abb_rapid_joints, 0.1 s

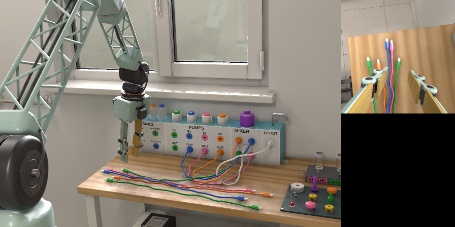R joints -10 54 88 16 34 -77, 907 207 89, 5 17 -98, 96 -28 0, 55. Torso joints 153. Camera -576 -621 761, 88 38 -29, 38 -92 -6
MoveAbsJ [-9.9,53.9,88.5,16.2,34.2,-77.3], vmax, fine, tool0;
g_MoveTo 55.0;
Set_torso [152.7];

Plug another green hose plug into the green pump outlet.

MoveAbsJ [-12.1,56.1,85.8,15.3,34.3,-73.8], vmax, fine, tool0;
g_MoveTo 20.3;
